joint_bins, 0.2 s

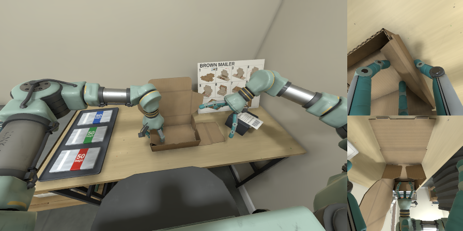R joints 80 67 -78 103 -84 84 37, 454 -252 124, 0 64 -77, -87 38 32, 142, tips 0 -109 128, 93 54 130, -93 54 130. L joints 94 18 -102 103 -117 93 147, 455 31 39, -1 -1 -100, 0 100 -1, 61, tips 0 31 152, 33 -27 148, -32 -27 147. Torso joints 292. Base. Camera 105 -13 529, 69 -9 -72, -13 -99 0

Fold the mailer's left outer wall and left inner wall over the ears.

120 124 130 128 135 118 130 255 128 128 128 128 128 128 128 128 128 128 130 128 129 128 128 127 82 128 128 128 128 128 128 128 128 128 128 128 128 128
